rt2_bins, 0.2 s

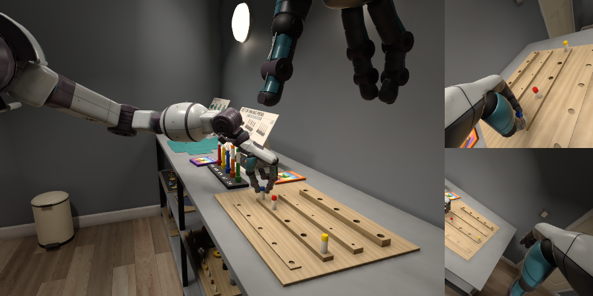R 546 -408 406, 0 0 -100, 100 0 0, 119, tips 21 -14 152, 30 130 154, 6 130 155. L 773 120 62, 3 -2 -100, -83 55 -4, 1, tips 21 -41 153, 24 -71 154, 9 -54 89. Base. Camera 323 -657 415, 36 90 -23, 93 -37 -2

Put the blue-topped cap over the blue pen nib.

0 128 128 128 128 128 128 0 128 128 128 128 128 128 128 128 128 128 129 140 128 128 128 255 129 127 128 128 129 128 128 128 126 128 128 128
